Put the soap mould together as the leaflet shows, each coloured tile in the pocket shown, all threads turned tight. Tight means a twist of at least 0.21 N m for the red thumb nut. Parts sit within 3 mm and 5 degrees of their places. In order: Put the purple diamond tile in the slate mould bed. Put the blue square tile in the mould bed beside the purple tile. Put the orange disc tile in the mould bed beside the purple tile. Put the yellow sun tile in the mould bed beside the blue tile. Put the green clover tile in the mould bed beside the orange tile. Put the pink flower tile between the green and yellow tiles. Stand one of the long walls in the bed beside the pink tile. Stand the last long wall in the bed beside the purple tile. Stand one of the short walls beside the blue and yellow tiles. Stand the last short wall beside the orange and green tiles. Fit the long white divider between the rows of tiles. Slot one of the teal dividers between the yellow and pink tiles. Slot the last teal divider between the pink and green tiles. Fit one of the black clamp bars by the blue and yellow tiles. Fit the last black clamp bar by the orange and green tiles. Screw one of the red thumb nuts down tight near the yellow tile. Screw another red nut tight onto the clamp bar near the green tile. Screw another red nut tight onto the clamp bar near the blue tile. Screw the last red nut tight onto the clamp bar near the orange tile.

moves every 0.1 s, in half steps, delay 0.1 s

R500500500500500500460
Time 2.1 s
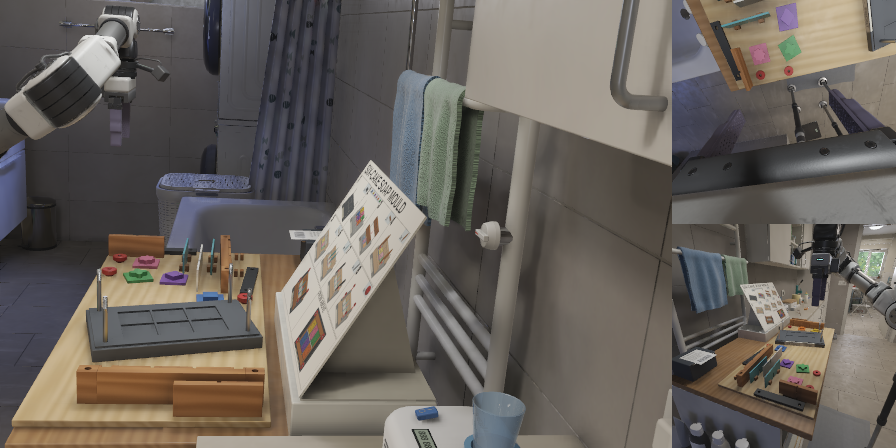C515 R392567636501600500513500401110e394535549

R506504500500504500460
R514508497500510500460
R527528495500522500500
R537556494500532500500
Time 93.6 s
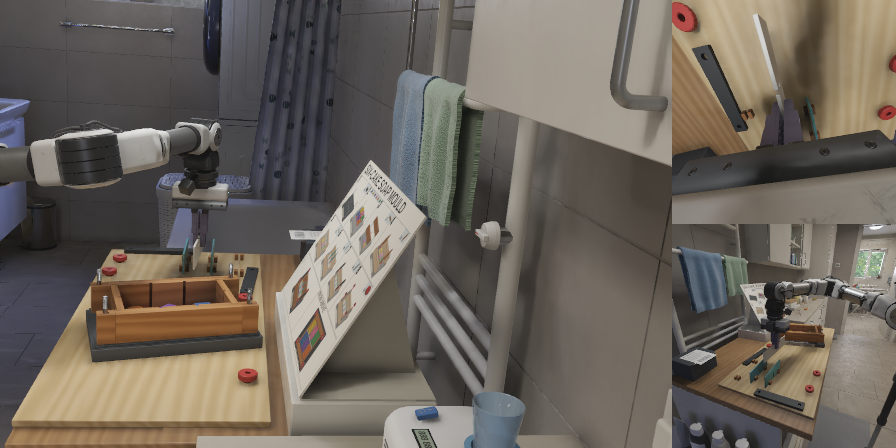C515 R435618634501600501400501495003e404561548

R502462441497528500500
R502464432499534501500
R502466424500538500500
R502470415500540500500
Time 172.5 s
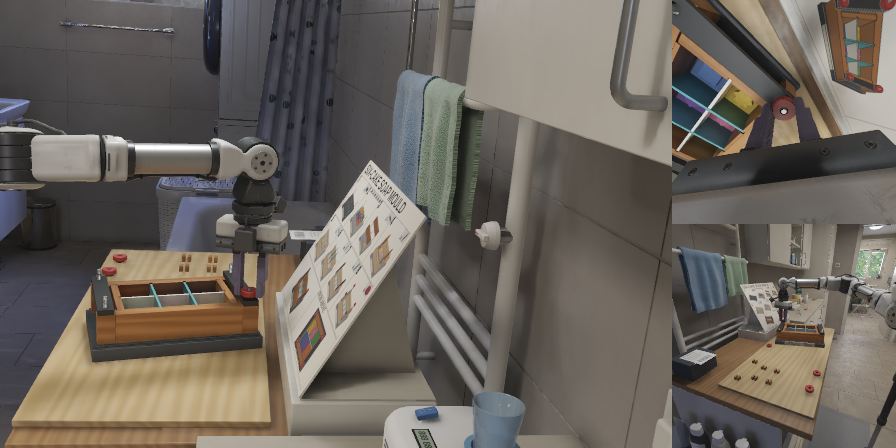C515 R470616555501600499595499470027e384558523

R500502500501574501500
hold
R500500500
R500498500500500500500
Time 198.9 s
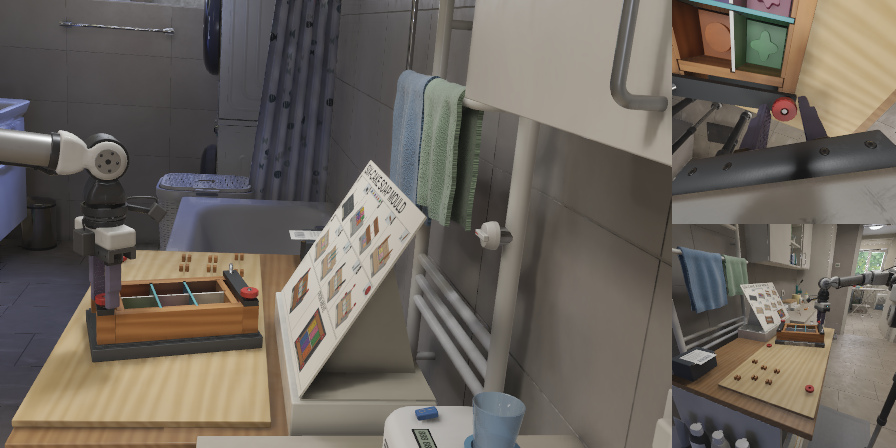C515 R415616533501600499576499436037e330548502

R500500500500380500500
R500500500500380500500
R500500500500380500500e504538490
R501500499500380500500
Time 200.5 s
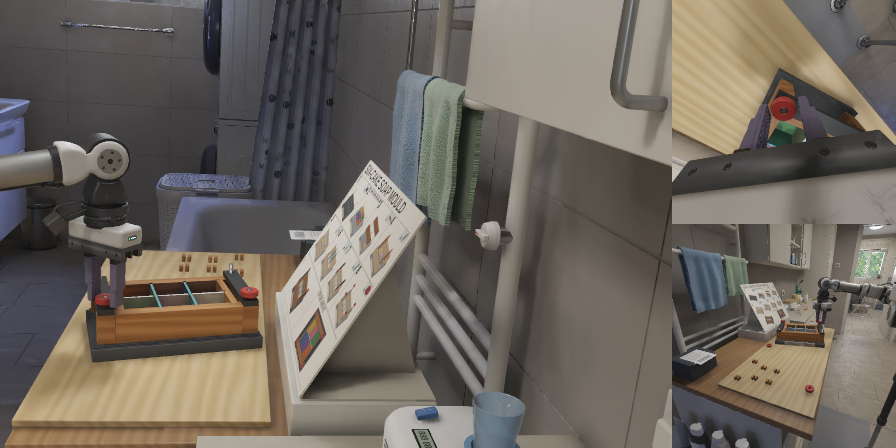C515 R415616533500600499407501537037e332570497

R500502500500380500500e499488501
R500500500500380500500
R500500500500380500500
R500500500500380500500
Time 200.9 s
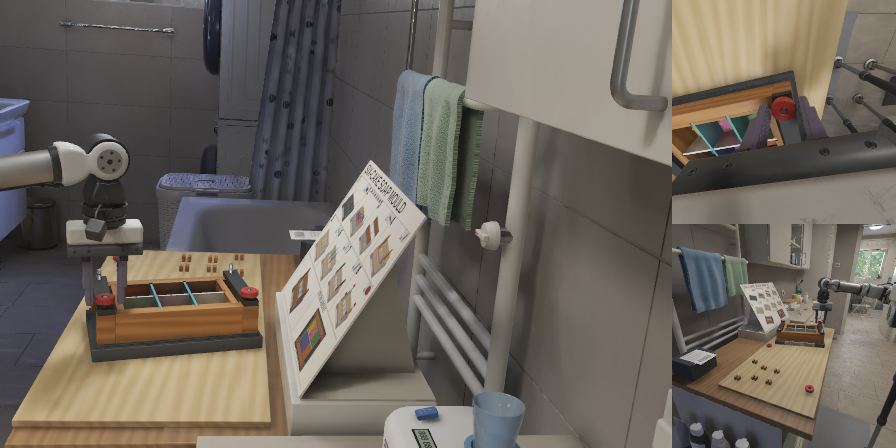C515 R415616533501600499412500453037e332570497

R500500500500378500500e499486501
R500500500500378500500e496478501
R500498500500388500463
R500500500500428500500
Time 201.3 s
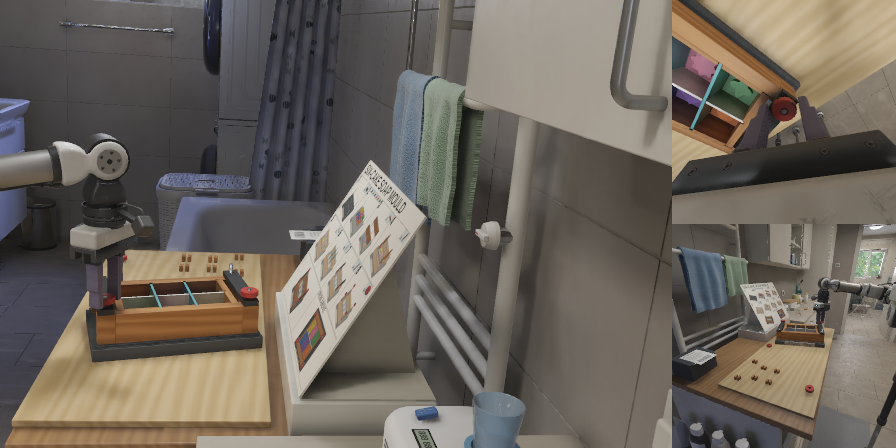C515 R415616533501600499479499402037e332569497

R500500500500472500500
hold
hold
hold
R500500500500548500500
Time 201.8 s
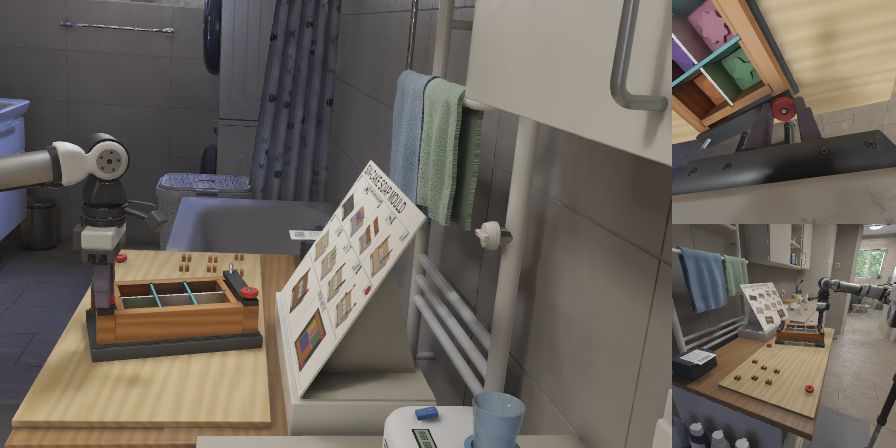C515 R415616533501600499511499401029e332570497

R500500500500596500500
R500500500501618501500
R500500500501620501500
R500500500500622500500
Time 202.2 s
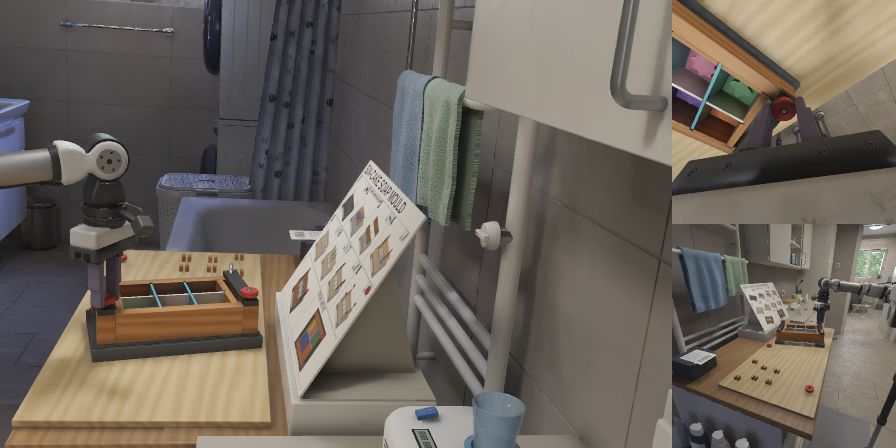C515 R415616533501600499458500409029e332567497

R500502500500622500500
R500500500500620500500
R500500500500620500500
R500502500500620500500
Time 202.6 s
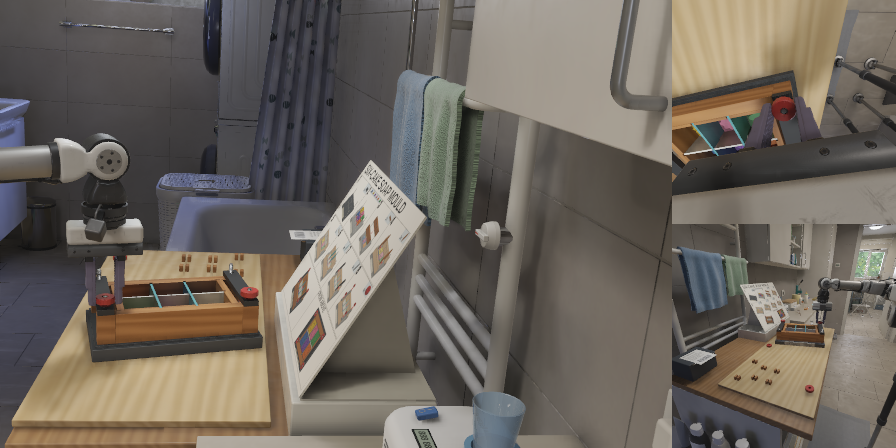C515 R415616533501600499404500473029e331562498

R500502500500620500500
R500502503500620500500
R500502503500622500500
R499502501501622501500
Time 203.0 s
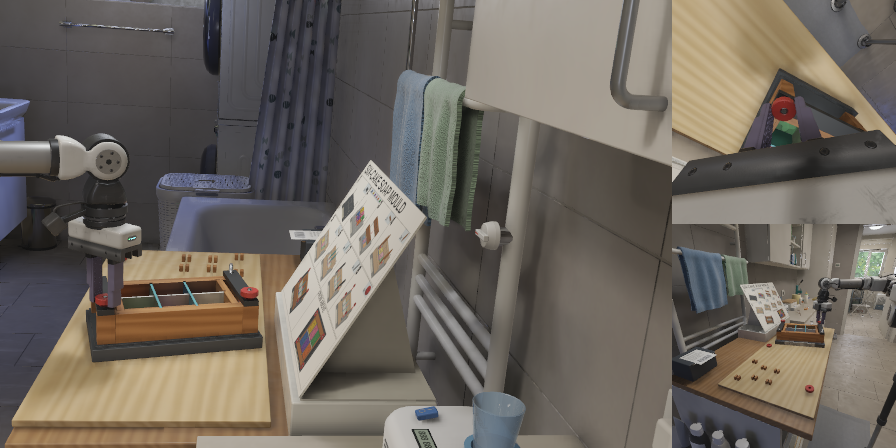C515 R415616533501600499417501556029e330556499

R500502500501620501500
R499502501501620501500
R500502503501620501500e501480507
R500502503501620501500e501506499
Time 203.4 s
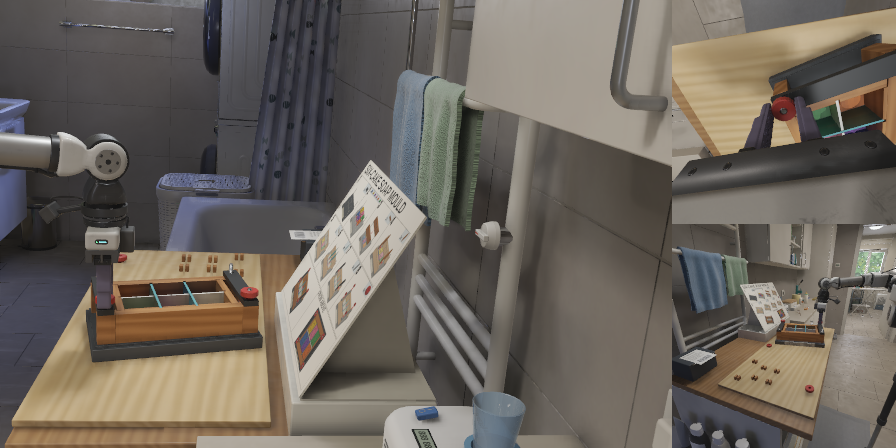C515 R415616533501600499489501599029e330549501

R500502503501620501500
R500502503501622501500e499500499
R500502503500622500500e499508496
R500502503500620500500
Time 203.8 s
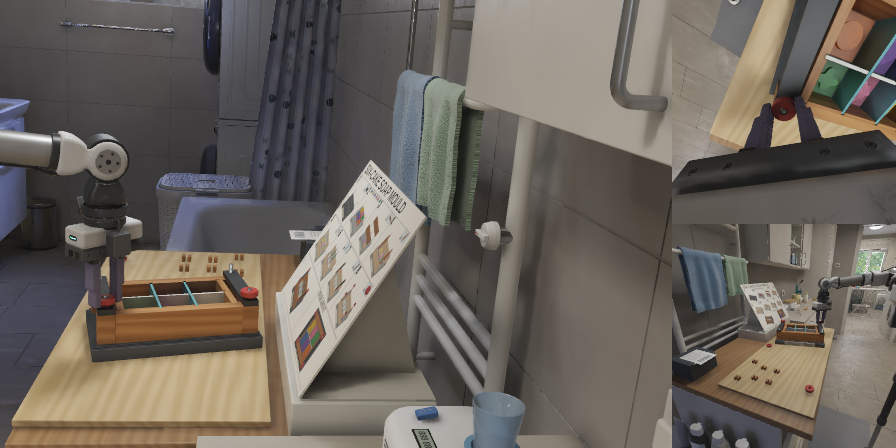C515 R415616533501600499569500572029e330548502

R500502503501620501500e503510497
R500502503501620501500e500508497
R500502503500620500500
R500502503500620500500
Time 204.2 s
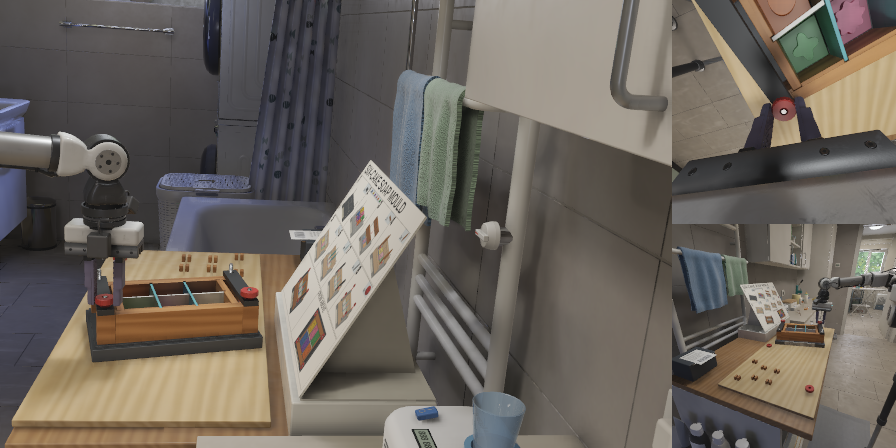C515 R415616533501600499600499494029e330549501

R500502503500614500510e500470511
R500502503501572501508
R500502503501528501500
hold
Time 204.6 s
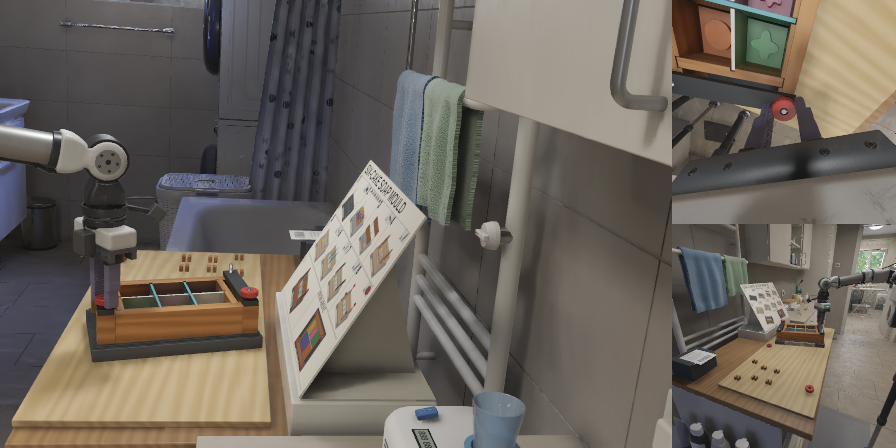C515 R415616533501600499570499429029e330544503

hold
hold
hold
hold
R501500499500452500500
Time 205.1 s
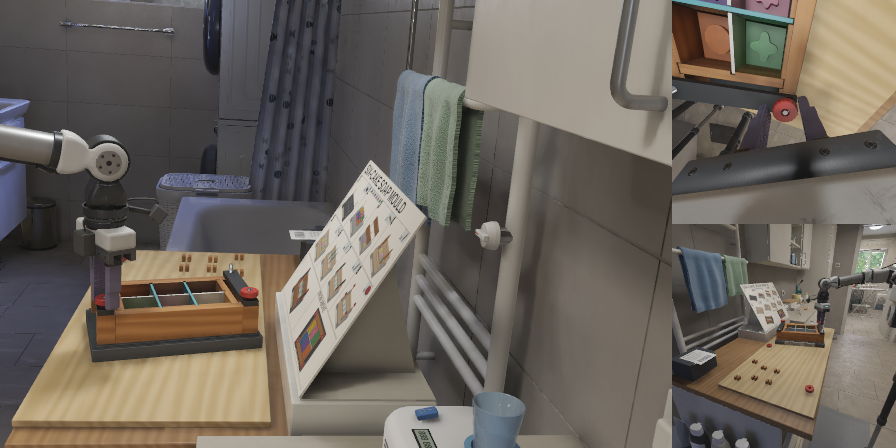C515 R415616534500600500569500427037e330544504

R501500499501404499500
R500500500501382499500
R499498499499380499500
R500500500499378499500
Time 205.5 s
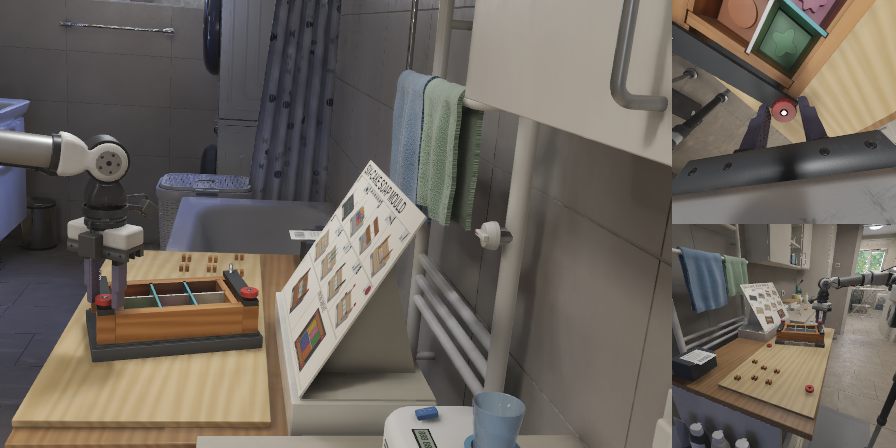C515 R415616533500600500596500473037e330549502

R500500500500378500500
R500500500500380500500
R500500500500380500500
R500500500500380500500
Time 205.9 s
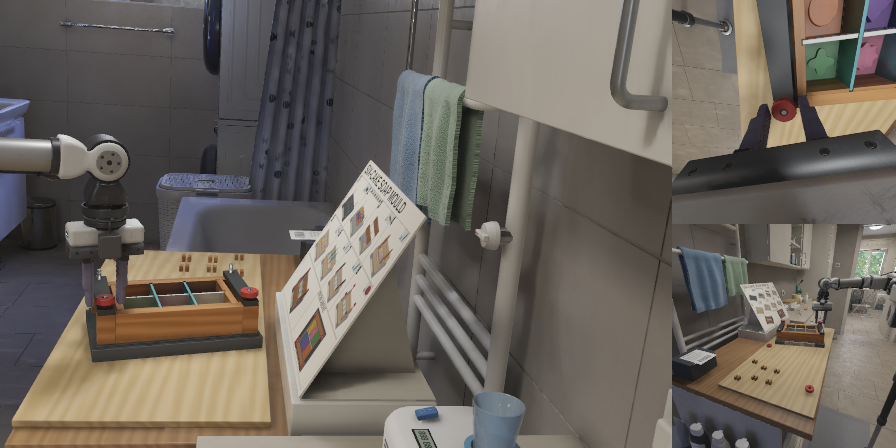C515 R415616533500600500583500556037e330555500

R500500500500380500500
R500500500501380499500
R500500500501378499500
R500502500500378500500
